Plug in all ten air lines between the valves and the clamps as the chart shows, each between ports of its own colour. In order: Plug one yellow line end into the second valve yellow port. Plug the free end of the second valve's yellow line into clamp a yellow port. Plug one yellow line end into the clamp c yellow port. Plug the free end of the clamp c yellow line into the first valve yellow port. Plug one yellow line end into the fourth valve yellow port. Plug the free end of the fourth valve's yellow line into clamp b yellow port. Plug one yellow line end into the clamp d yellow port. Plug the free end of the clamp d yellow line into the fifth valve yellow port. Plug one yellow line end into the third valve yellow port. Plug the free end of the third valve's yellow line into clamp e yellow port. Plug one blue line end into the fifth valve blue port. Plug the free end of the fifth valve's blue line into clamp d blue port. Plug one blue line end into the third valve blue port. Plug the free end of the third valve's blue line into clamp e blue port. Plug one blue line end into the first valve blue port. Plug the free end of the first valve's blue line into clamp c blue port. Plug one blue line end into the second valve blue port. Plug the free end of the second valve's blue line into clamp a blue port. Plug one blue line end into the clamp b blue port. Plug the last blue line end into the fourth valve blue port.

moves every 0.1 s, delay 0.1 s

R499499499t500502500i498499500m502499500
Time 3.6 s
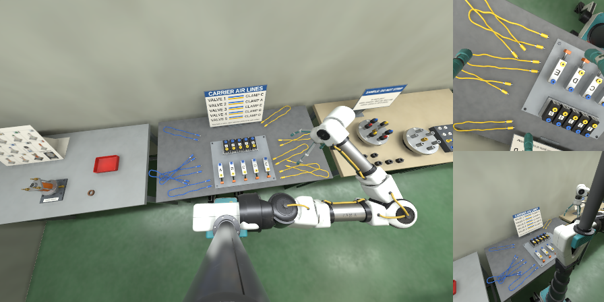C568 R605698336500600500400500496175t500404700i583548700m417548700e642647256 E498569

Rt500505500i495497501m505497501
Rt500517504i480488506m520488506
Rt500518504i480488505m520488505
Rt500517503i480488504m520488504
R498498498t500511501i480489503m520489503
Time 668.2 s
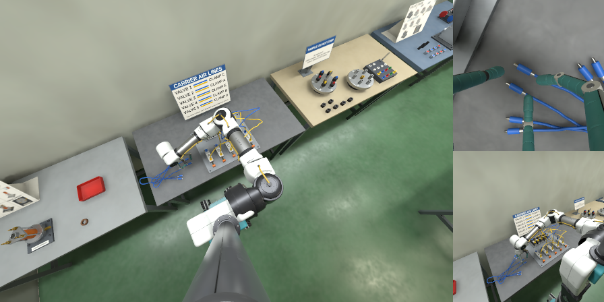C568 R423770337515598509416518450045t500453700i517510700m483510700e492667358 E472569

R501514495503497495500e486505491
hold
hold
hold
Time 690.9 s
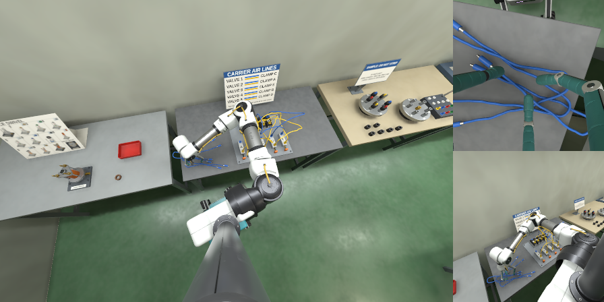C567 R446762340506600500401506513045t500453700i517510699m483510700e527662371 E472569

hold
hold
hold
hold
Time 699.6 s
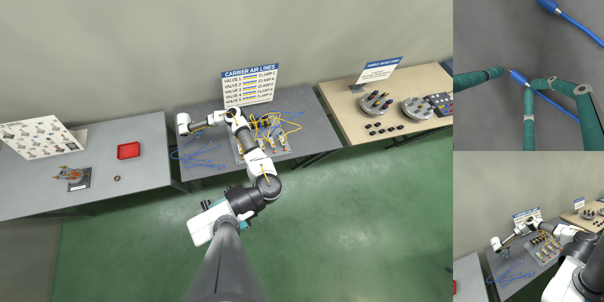C568 R443780401518597517431525432030t500453700i507506700m493505699e510669364 E472569

hold
hold
R500499499i505503500m495503499
Ri505503499
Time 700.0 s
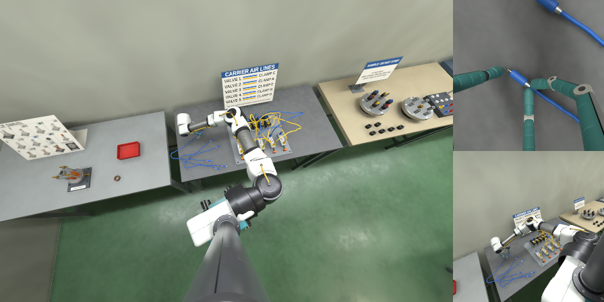C568 R443780401517597518431525432030t500453700i507506700m493505699e510669364 E472569

hold
Ri507503500m492504500
Rm494503501
Ri504501501
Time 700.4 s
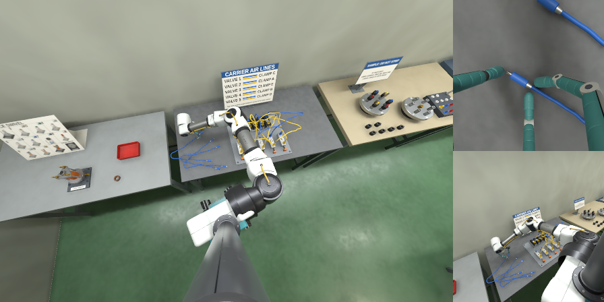C568 R443780401517597518431525432042t500453700i514510699m485509698e510669364 E472569

Rm499500501
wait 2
R500492498
R500486497499500501500
R501483494497500503500
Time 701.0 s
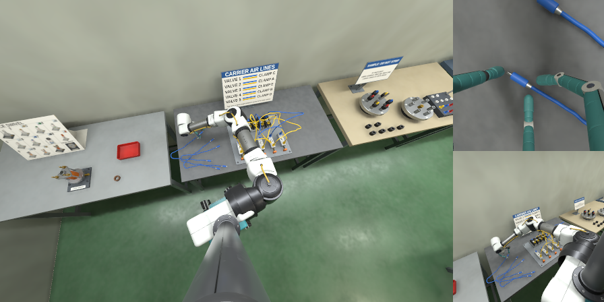C568 R443779401517597517431525432045t500453700i517510700m483510699e510669364 E472569

R503485489495500505500
R504489485494500507500
R505492483493500508500e524494507
R505494483492500508500
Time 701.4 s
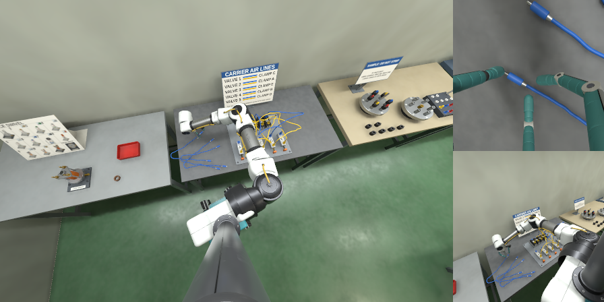C568 R444775396510599511430515430045t500453700i517510700m483510699e518666367 E472569

R505495485493500507500
R503496490495500504500
hold
hold
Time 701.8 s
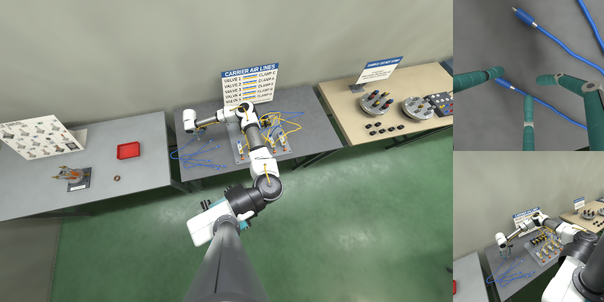C568 R445773392504600505429506430045t500453700i517510700m483510699e524664368 E472569

hold
R509497492501503499500
R520495485502506498500
R532494477503510496500
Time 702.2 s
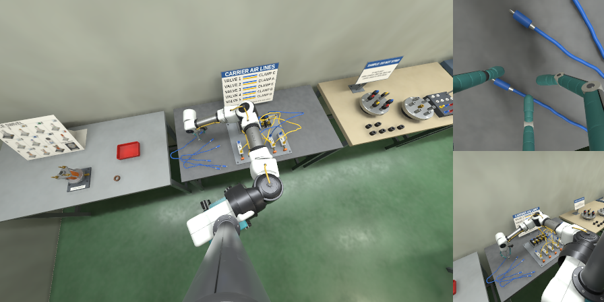C568 R448773390505600505427507432045t500453700i517510700m483510699e527664368 E472569

R539495472504512495500
R545497469505514494500e529493502
R547498467505514493500
R546500468504514493500
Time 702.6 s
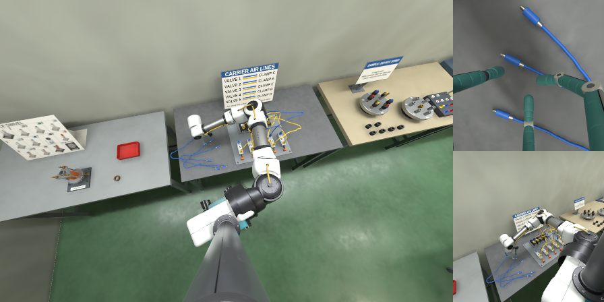C568 R462772381512599509418515444045t500453700i517510700m483510699e537661369 E472569

R541502471503513493500
R534505476502511494500
R527506481502508495500
R517505487501505497500
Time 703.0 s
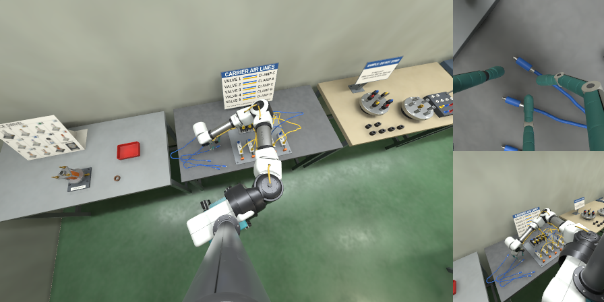C568 R475774373520597510413523457045t500453700i517510700m483510699e543662369 E472569

hold
hold
hold
hold
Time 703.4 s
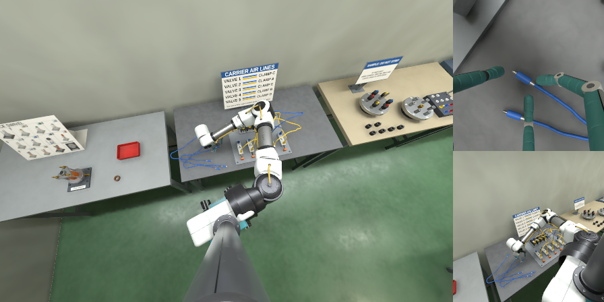C568 R478775371522597510412524458045t500453700i517510700m483510699e544663369 E472569

hold
R500499499500500499500
hold
hold
hold
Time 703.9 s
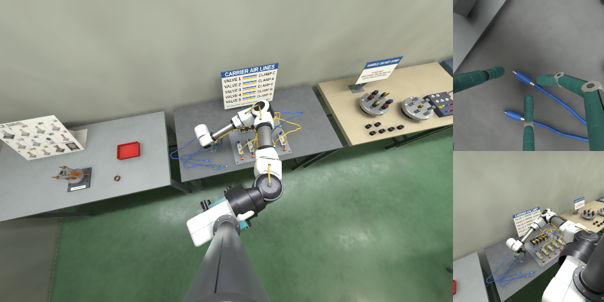C568 R478775372522597510412525458045t500453700i517510700m483510699e543663369 E472569

R500499499i497498500m504498501
hold
Ri497498500m503498500
hold
hold
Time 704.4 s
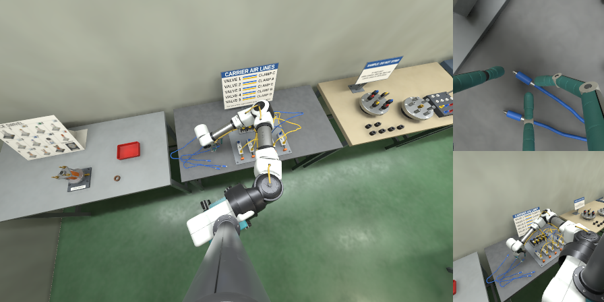C568 R478775372522597510412525458039t500453700i513508700m487508700e543663369 E472569

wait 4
R497504498501499499500
R494509498
R494512498501499498500
R496511498
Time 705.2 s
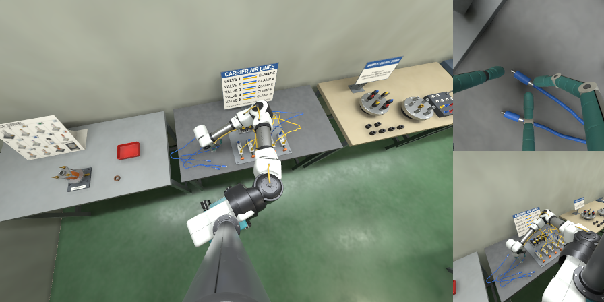C568 R477778371523597511413526458039t500453700i513508700m487508700e541665369 E472569

R498509498e495502500
R500508498
R500505499
hold
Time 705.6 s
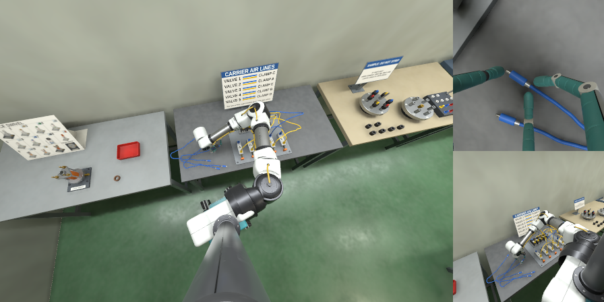C568 R476780371524596511413527458039t500453700i513508700m487508700e539665369 E472569

hold
hold
Ri492495499m508495499
hold
Ri492495499m508495499
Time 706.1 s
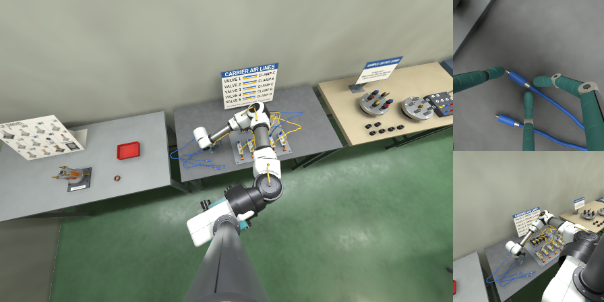C568 R476781371524596511413527458036t500453700i511507700m488507699e539666369 E472569

Ri494497498
Rm505498498
hold
hold
